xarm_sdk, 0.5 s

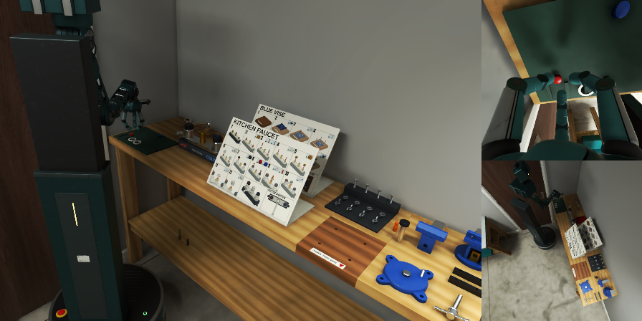R 509 -69 60, 0 -1 -100, -99 -12 0, 29, tips 0 -23 153, 20 11 152, -20 11 152. Base. Camera -1285 -526 791, 89 -6 -45, -4 -100 5
arm.set_servo_cartesian([508.6, -68.7, 59.8, 179.7, -0.4, -83.3])
arm.set_gripper_position(167)
arm.move_thumb(0.0, -23.0, 152.6)
arm.move_index(19.7, 11.4, 152.0)
arm.move_middle(-19.6, 11.3, 152.2)
base.move(0.0, 0.0, 0.0)

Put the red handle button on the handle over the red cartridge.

arm.set_servo_cartesian([509.6, -53.0, 42.6, 180.0, 0.3, -82.3])
arm.move_thumb(0.0, -23.2, 152.7)
arm.move_index(19.8, 11.9, 152.2)
arm.move_middle(-20.0, 11.4, 152.3)
base.move(-0.2, 0.0, 0.0)
